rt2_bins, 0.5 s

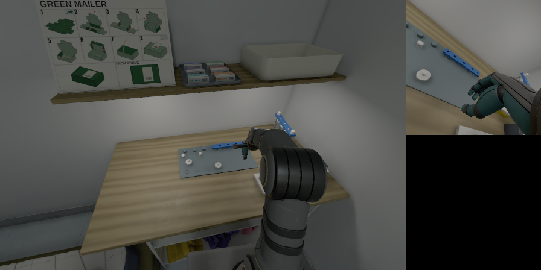R 525 -109 140, -9 2 -100, 96 -25 -9, 21, tips 13 22 105, 18 56 106, 4 56 105. Base. Camera 24 150 710, 76 -8 -64, -10 -99 0

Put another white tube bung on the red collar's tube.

0 156 196 92 128 127 164 186 128 128 128 128 128 128 128 128 128 128 128 128
